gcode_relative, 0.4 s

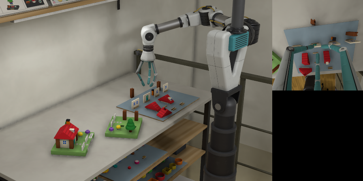R 576 -111 112, 0 0 -100, -53 -85 0, 32, tips 0 -22 199, 19 11 200, -19 11 200. Base. Camera -922 1676 1001, 62 -69 -37, -75 -66 0

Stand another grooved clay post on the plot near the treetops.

G91 G1 X30.2 Y-95.2 Z-8.6 A0.0 B-0.1 C-6.2 S31.5
